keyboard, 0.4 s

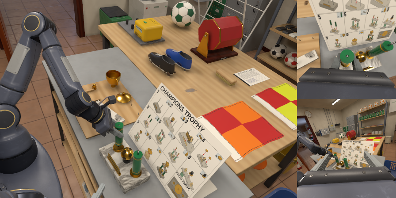R 1 519 254, 31 7 95, 94 12 -32, 110. L -44 731 645, 63 76 15, 23 0 -97, 33. Base. Camera 876, 7 65 76, 99 -10 0

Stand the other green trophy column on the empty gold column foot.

L> f20 x33
